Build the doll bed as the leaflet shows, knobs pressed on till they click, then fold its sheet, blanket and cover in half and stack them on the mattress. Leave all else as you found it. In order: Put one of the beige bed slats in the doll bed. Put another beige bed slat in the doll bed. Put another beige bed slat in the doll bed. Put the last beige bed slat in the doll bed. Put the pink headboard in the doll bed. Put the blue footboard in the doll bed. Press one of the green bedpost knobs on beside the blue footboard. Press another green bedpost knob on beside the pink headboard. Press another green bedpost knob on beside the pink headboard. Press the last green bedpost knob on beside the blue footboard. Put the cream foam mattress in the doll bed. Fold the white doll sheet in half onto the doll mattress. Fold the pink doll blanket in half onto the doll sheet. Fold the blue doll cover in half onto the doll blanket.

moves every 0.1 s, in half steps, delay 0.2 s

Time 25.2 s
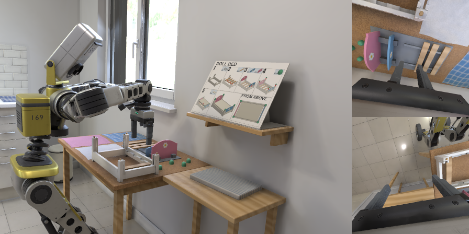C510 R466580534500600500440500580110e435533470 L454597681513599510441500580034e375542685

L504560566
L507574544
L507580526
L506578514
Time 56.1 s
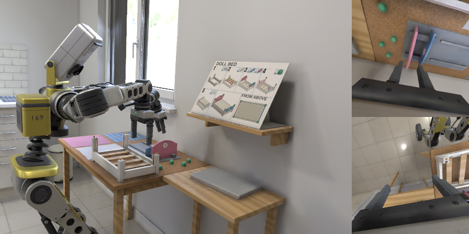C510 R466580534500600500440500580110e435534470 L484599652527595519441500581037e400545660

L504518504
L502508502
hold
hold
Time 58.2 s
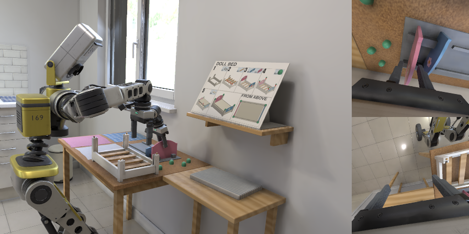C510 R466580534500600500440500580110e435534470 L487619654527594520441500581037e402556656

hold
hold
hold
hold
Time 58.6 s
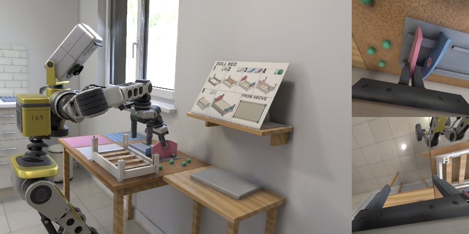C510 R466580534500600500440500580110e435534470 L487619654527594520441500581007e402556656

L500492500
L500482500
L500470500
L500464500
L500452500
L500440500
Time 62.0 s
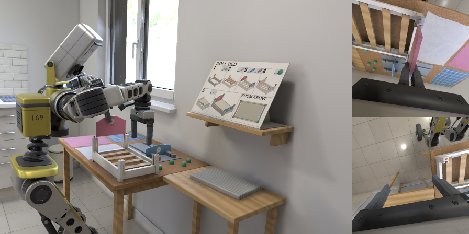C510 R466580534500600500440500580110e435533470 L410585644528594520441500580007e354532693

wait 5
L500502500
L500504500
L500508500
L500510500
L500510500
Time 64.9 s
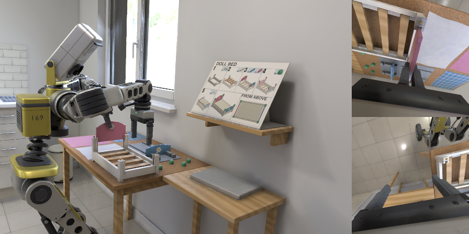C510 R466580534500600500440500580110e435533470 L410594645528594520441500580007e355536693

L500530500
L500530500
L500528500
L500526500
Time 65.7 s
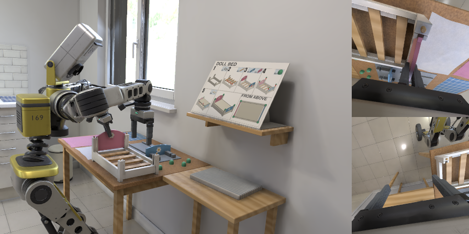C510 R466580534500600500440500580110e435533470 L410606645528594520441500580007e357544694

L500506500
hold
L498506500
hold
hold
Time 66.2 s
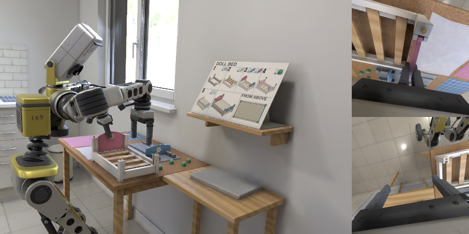C510 R466580534500600500440500580110e435533470 L410607645528594520441500580007e357544694

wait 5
L498504500500500500528
L498502500
hold
hold
L502498500
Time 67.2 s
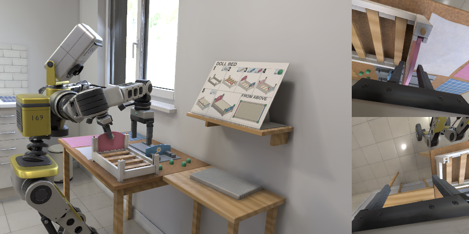C510 R466580534500600500440500580110e435534470 L410608645527594520441500581035e357545694

hold
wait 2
R502500508 L500492500
R506502518500500498494 L500482500
R511504536502500498500 L500468500
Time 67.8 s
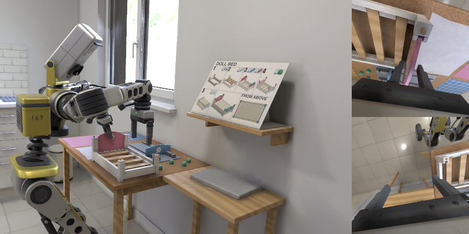C510 R466580534500600500440500580110e435533470 L410607645528594520441500580035e357544694

R515504550502500498487 L498456500e494464496
R519504560504500498500e591614562 L498446504e488460496
R519506564504500496500e582604576 L496442506500500502500e482468502
R520504572e570566580 L490442516498500504505
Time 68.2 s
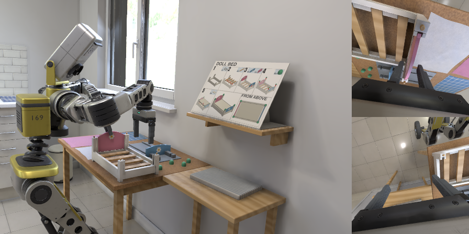C510 R469580541501600501440500580110e446544475 L410601645528594520441500580035e356540694

R522504587502500494489e564534588 L475444537496500506500
R526506597504498492486e556518587 L461452559494500508504
R528506601504498494500e548506585 L450470573492498510500
R528506603504500494493e540490579 L446486577492498510506
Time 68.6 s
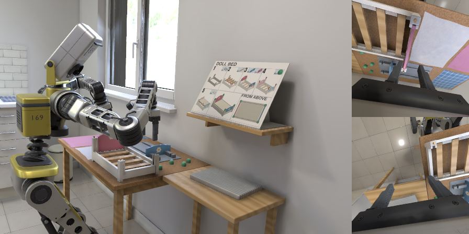C510 R473581557504600503441500580090e462560492 L407588649525595519441500581040e348534695

R524508603506500494500e532478575 L444494579492500512500
R520510602506500494493e526470571 L444494579492500512504
R516510602506500494500e522464575 L448492573494500512500
R512510604506500494494e518464578 L452492569494500510503
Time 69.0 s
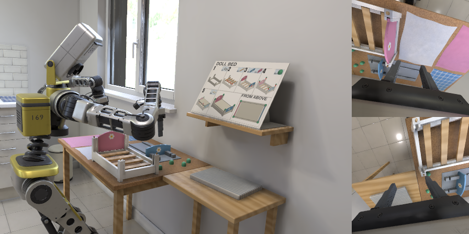C510 R479583579508599506440500580076e471558511 L396584665518598513440501580050e325538696

R508512604e512480582 L459494559494500508500e454516487
R504512604506500496494 L467494551496500508500e466508491
R498514604506500496500 L473496539498500506500e478500491
R494518602504500496494 L479500530498498506503e484506496
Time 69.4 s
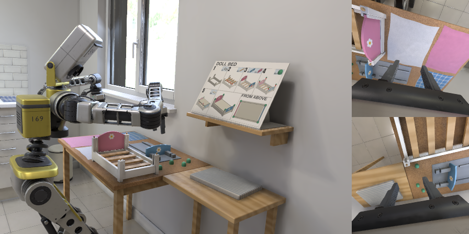C510 R481585605512599508440501580057e476552533 L385582681511599507440501580057e309543693

R492516604504500496500 L486498520e494502496
R492516604506500496495 L492500512
R490516602506500496500
R490516602506500496494
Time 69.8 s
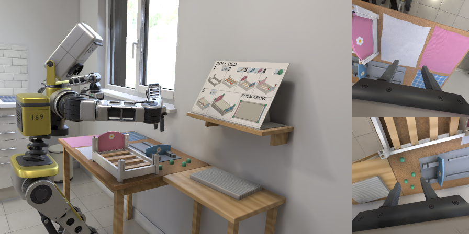C510 R480588624516598510440501580051e474551548 L381581687507600505440500580060e307543692

R490518604504500496500 L500500500
R492522602504500496496
R492530594
R494544578504500498500
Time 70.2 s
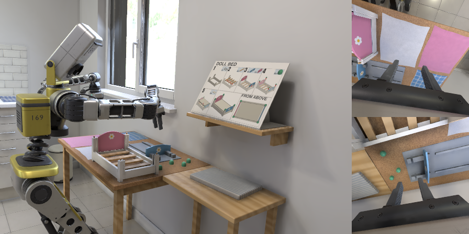C510 R478591646519597513441501580040e467551568 L380581687507600506440500580060e307544692

R497558556
R499568538504498500500
R501572522
R504568512502500500500
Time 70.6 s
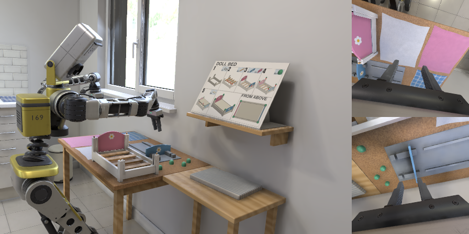C510 R477599663521597514441501581036e456552584 L380581687507600506440500580060e307544692

R502556508
R500542508
R500528504
R502516502
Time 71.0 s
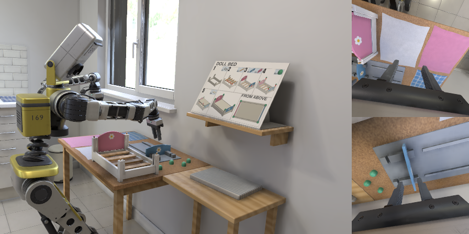C510 R477613667521597515440500580036e452559587 L380581687507600506440500580060e307544692

hold
R500502500
hold
hold
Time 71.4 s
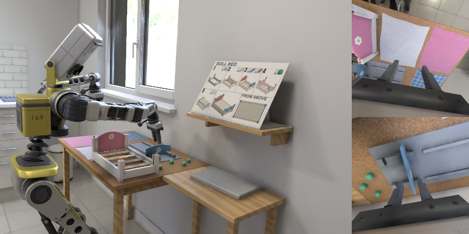C510 R477617667521597515440500580036e451560588 L380581687507600506440500580060e307544692

hold
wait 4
R500508500
R500518500
R500530500
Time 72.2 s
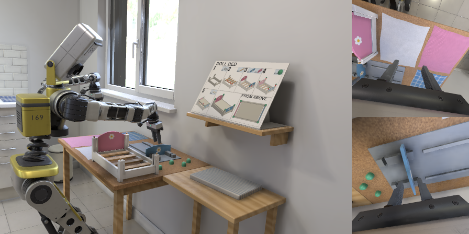C510 R477617667521597515440500580036e451561588 L380581687507600506440500580060e307544692

R500538500
R500540500
R500538500
R500528500
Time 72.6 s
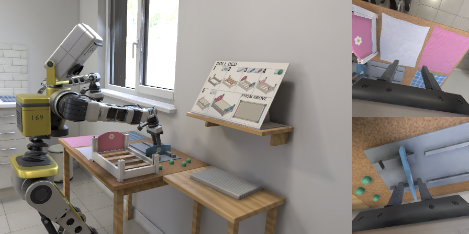C510 R477624667521597515440500580036e450563589 L380581687507600506440500580060e307544692

R498518500
hold
R500502500
R500500500500500500464
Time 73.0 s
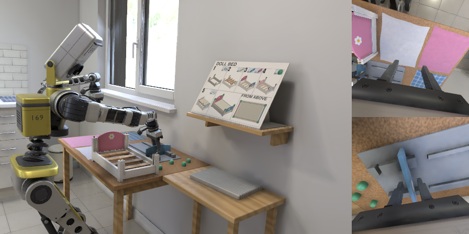C510 R477629667521597515440500580036e448566589 L380581687507600506440500580060e307544692

hold
R500500500
hold
hold
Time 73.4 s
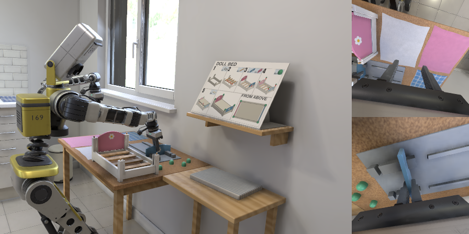C510 R477630667521597515440500580007e448566590 L380581687507600506440500580060e307544692

hold
R500492500
R500482500
R500470500
R500462500
R500450500
R500438500
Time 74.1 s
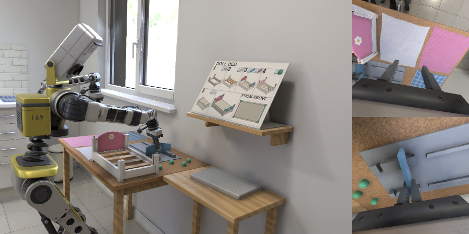C510 R477626667521597515440500580007e449565589 L380581687507600506440500580060e307544692

R500422500
R498410496
R495410474e533470471
R491422450e549482447
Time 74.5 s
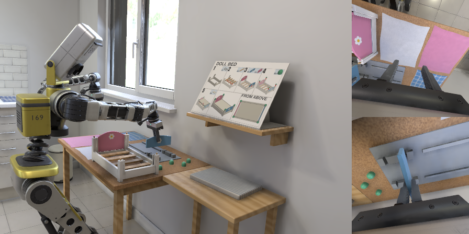C510 R477613667521597515440500580007e452558588 L380581687507600506440500580060e307544692

R488450426e562490423
R482478408e562502411
R478500397
R478500397 L502498500500500500500
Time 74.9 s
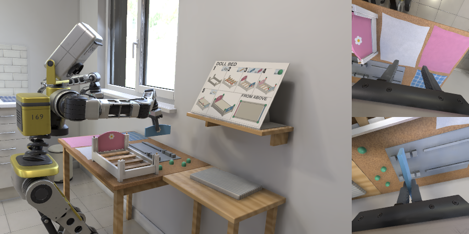C510 R475596658521596516440500580007e462553577 L380581687507600506440500580060e307544692

R476506395
R478504395
R478506395
R478504397
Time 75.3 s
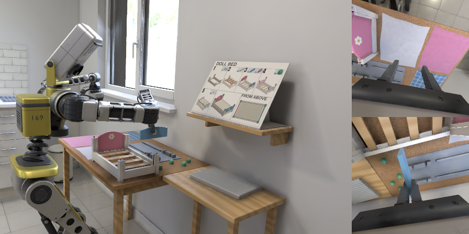C510 R470596636521596516440500580007e472555557 L381581687507600505440500580060e307544692

R476504397
R476504397
R478504395
R478504397
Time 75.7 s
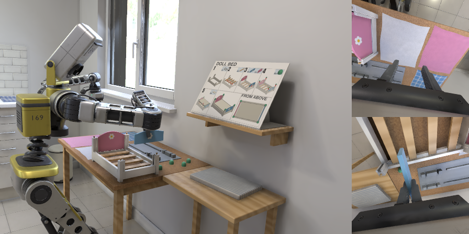C510 R466596613521596516440500580007e475557537 L381581687507600505440500580060e307544692

R478504403
R480506412
R484510428
R487516444
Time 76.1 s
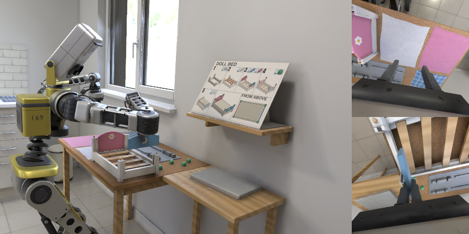C510 R461597592521596516440500580007e473557516 L380581687507600505440500580060e307544692

R493524468
R498530488
R500528498
R500518500
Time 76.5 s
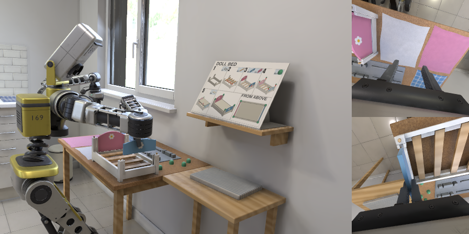C510 R459600579521597515440500580007e469557503 L380581687507600505440500580060e307544692

R500508500
hold
hold
hold
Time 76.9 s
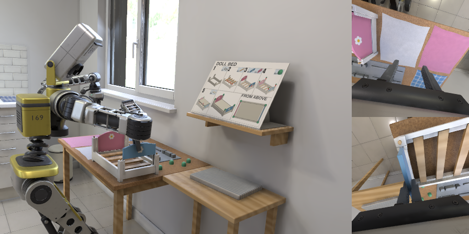C510 R459604579521597515440500580007e468558502 L380581687507600505440500580060e307544692

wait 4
R500502500
R500504500
R500508500
R498510500
R498510500
R500510502
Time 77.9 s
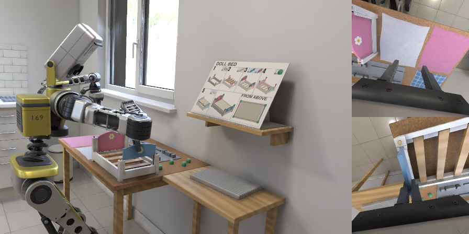C510 R459605579521597515440500580007e468559502 L380581687507600505440500580060e307544692

R500508502
R500506500
hold
hold
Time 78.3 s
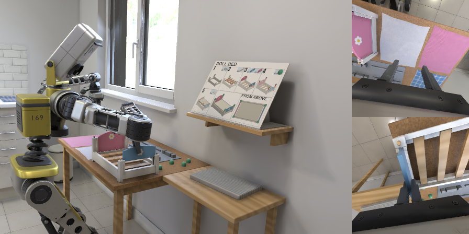C510 R459607579521597515440500580007e468560502 L381581687507600505440500580060e307544692

hold
R500506500
R500514500
R500522500
R500526500
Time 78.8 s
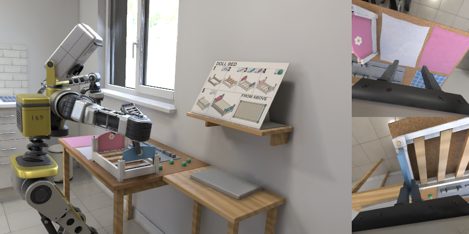C510 R459608579521597515440500580007e468560502 L380581687507600505440500580060e307544692

R500526500
R498526500
R500522500
R500518500
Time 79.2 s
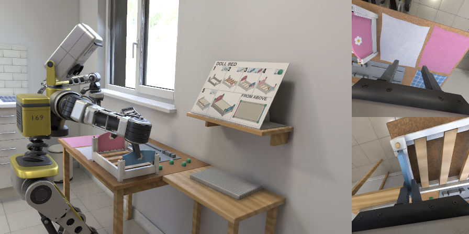C510 R459613579521597515440500580007e467562502 L380581687507600505440500580060e307544692

R500514500
R500510500
R500508500
R500506500
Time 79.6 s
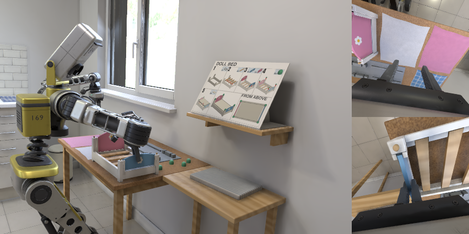C510 R459617579521597515440500580007e467563501 L380581687507600505440500580060e307544692

hold
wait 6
R500502500500500500533
R500500500
hold
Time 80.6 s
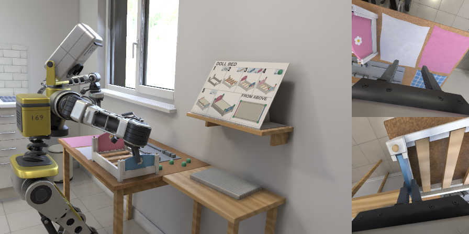C510 R459618579521597515440500580007e467564501 L380581687507600505440500580060e307544692

hold
hold
R500492500
R500480500
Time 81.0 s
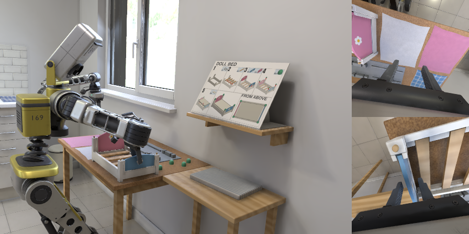C510 R459618579521597515440500580040e467564501 L380581687507600505440500580060e307544692

R500462500
R502448502
R510434514498500504500
R521432531494500510503
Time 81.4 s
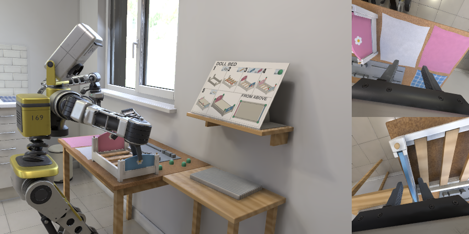C510 R459612579521597515440500580040e467562501 L381581687507600505440500580060e307544692

R539454551488500516500
R550482567484500520500
R556500575481500524500
R558504575481498524504e518494600
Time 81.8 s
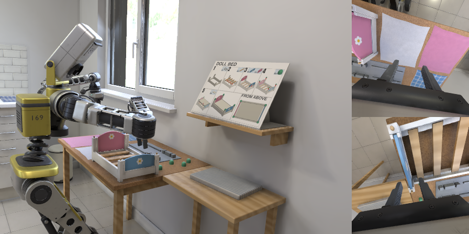C510 R465601587512599509440500580043e471559510 L380581687507600505440500580060e307544692

R558508575483498524500
R556512573483500522500
R547532559488500516500
R533552541492500510500
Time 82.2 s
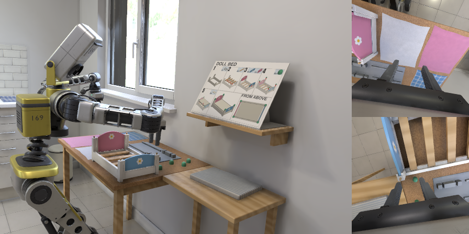C510 R479602606491599494440500580047e475558538 L380581687507600505440500580060e307544692

R519566522496500506500
R512570508
R506568502
R504564502
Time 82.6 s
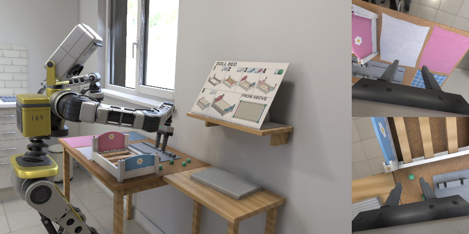C510 R483613612485598489440500580047e474561547 L381581687507600505440500580060e307544692

R502556502500500498500
R502546500
R502530500
R502518500
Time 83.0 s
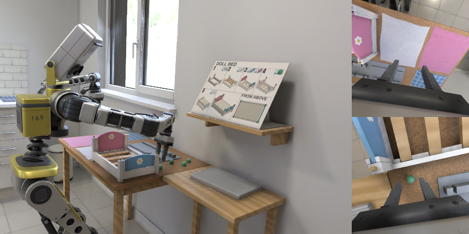C510 R484626612486598489440500580047e472567548 L381581687507600505440500580060e307544692

R500508500
hold
R500500500
hold
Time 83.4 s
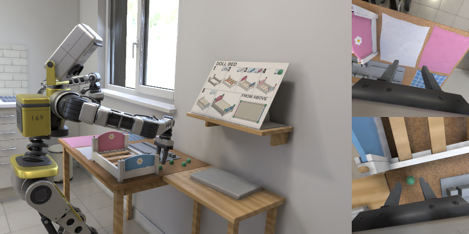C510 R484629612486598490440500580047e472569549 L380581687507600505440500580060e307544692

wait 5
R500506500
R500512500
R500522498
R500526500
R500528500
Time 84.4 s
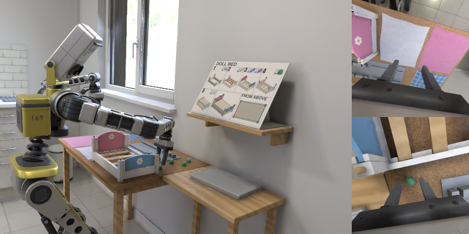C510 R484631612486598490440500580047e472569549 L380581687507600505440500580060e307544692

R500526500
R502520500
R502512500
R500506500
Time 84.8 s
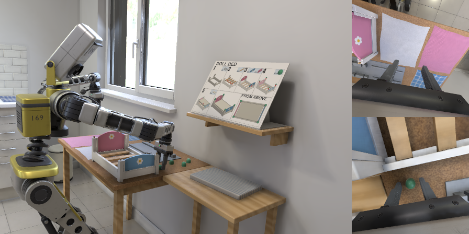C510 R484637612486598489440500580047e471572549 L380581687507600505440500580060e307544692

hold
hold
R500500500500500500460
R500500500500500500460
